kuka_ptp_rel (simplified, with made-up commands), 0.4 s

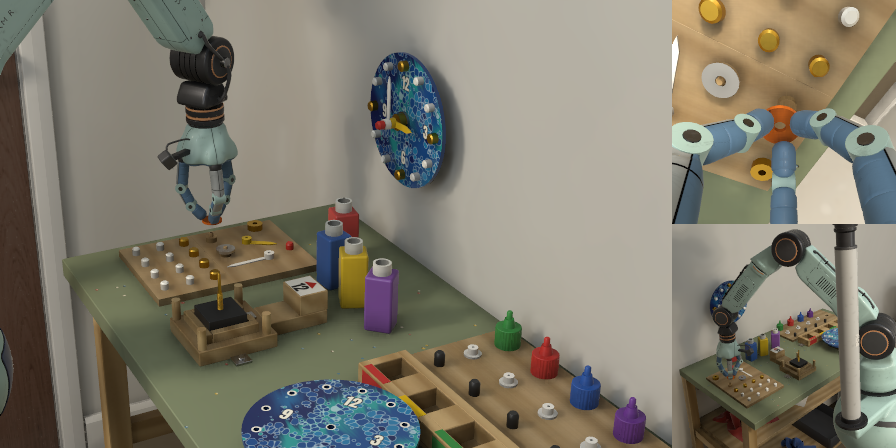R joints -25 36 99 -6 37 -57, 453 225 67, 1 0 -100, 6 100 0, 16, tips 0 -17 147, 12 7 147, -15 8 147. Torso joints 278. Base. Camera -145 -1325 779, 43 81 -41, 88 -47 1

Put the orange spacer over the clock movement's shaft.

PTP_REL {A1 5.82, A2 -10.99, A3 9.37, A4 1.54, A5 1.42, A6 3.36}
GRIP(1.1)
